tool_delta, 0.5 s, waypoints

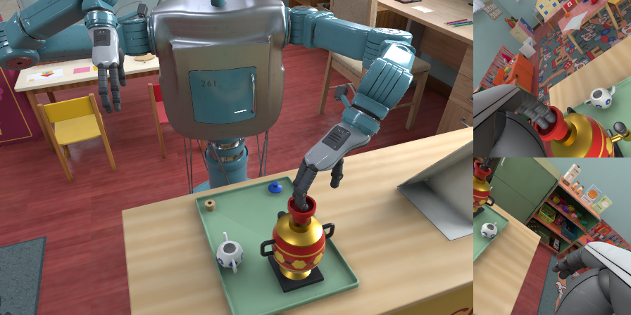R -275 373 724, 0 100 0, 9 0 -100, 96, tips 15 -12 123, 21 106 124, 4 106 125. L 137 473 499, -2 100 -3, 82 3 58, 74, tips 15 -2 125, 20 -90 126, 5 -92 126. Base. Camera 682, -2 61 79, 100 3 0

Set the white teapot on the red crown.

R500500500500500500500 L528456481496501500500t500500500i501499500m499501500 B500500500
